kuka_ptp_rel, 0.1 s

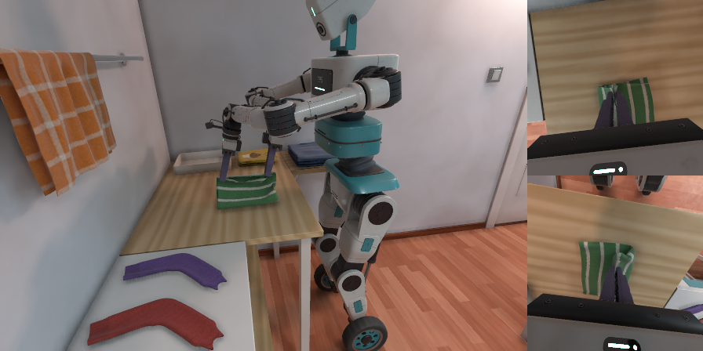R joints 75 17 -92 119 62 -95 105, 354 -17 894, 23 -1 -97, 5 100 0, 4. L joints 80 8 -91 80 65 -80 -108, 534 -24 895, 28 -3 -96, -5 -100 2, 8. Torso joints 398. Base. Camera 518 985 1322, -13 -91 -40, -98 17 -6

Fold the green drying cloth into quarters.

R: PTP_REL {A1 -1.03, A2 2.60, A3 -0.74, A4 1.35, A5 -1.69, A6 1.66, A7 -0.68}
R: GRIP(5.8)
L: PTP_REL {A1 -0.80, A2 -1.97, A3 -0.43, A4 -2.46, A5 -0.48, A6 0.60, A7 -0.19}
L: GRIP(4.1)
